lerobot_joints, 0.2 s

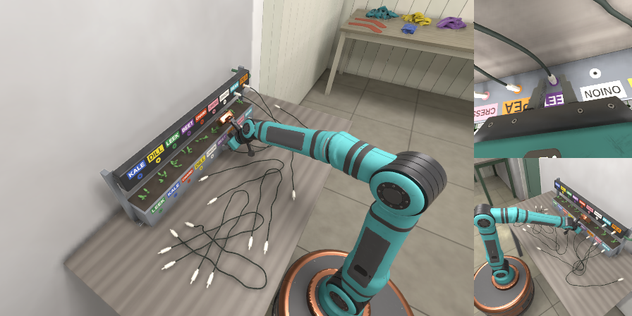R joints 4 2 111 28 28 -40, 797 -5 51, 65 18 -74, -27 96 -1, 28. Camera 128 497 833, 53 -45 -72, -66 -75 -2
{"j1.pos": 4.0, "j2.pos": 2.3, "j3.pos": 111.1, "j4.pos": 27.7, "j5.pos": 28.4, "j6.pos": -39.8, "grip.pos": 25}

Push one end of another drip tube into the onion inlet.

{"j1.pos": 4.4, "j2.pos": 1.6, "j3.pos": 111.3, "j4.pos": 29.0, "j5.pos": 29.3, "j6.pos": -41.5, "grip.pos": 25}
